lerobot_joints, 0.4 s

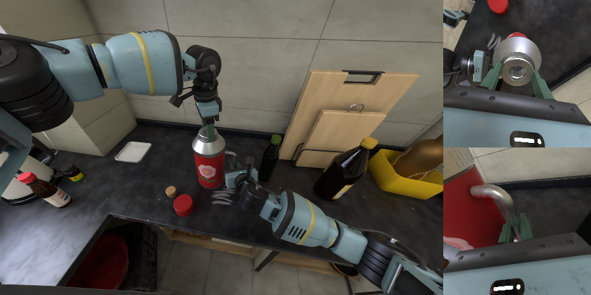R joints 66 23 -70 103 -18 -58 -110, 594 -25 107, 92 26 -31, 27 -96 0, 13. L joints 135 12 -110 68 -66 84 162, 589 68 269, 0 0 -100, 93 36 0, 62. Torso joints 420. Base. Head 3 43. Camera 190 4 573, 73 3 -68, 5 -100 0
{"right_j1.pos": 66.0, "right_j2.pos": 23.3, "right_j3.pos": -69.6, "right_j4.pos": 103.5, "right_j5.pos": -18.2, "right_j6.pos": -58.2, "right_j7.pos": -109.6, "right_grip.pos": 12, "left_j1.pos": 135.4, "left_j2.pos": 11.5, "left_j3.pos": -109.8, "left_j4.pos": 67.6, "left_j5.pos": -65.9, "left_j6.pos": 83.7, "left_j7.pos": 162.3, "left_grip.pos": 56, "t1.pos": 419.7, "forward.pos": 0.0, "left.pos": 0.0, "turn_left.pos": 0.0, "pan.pos": 2.6, "tilt.pos": 43.1}

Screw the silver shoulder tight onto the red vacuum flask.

{"right_j1.pos": 66.1, "right_j2.pos": 23.3, "right_j3.pos": -69.6, "right_j4.pos": 103.6, "right_j5.pos": -17.9, "right_j6.pos": -58.5, "right_j7.pos": -109.9, "right_grip.pos": 0, "left_j1.pos": 134.1, "left_j2.pos": 12.0, "left_j3.pos": -107.1, "left_j4.pos": 67.5, "left_j5.pos": -68.1, "left_j6.pos": 85.3, "left_j7.pos": 134.4, "left_grip.pos": 47, "t1.pos": 418.8, "forward.pos": 0.0, "left.pos": 0.0, "turn_left.pos": 0.0, "pan.pos": 2.5, "tilt.pos": 43.0}
